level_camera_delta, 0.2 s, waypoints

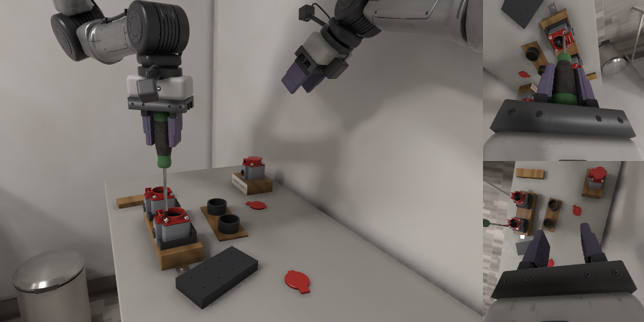R 121 26 643, -48 74 47, 70 -1 72, 50. L -130 122 512, 0 100 7, -99 -1 11, 29. Base. Camera 372, 1 30 95, 100 -4 0

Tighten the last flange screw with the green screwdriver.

R500500500 L501504499500563499471 B500500500
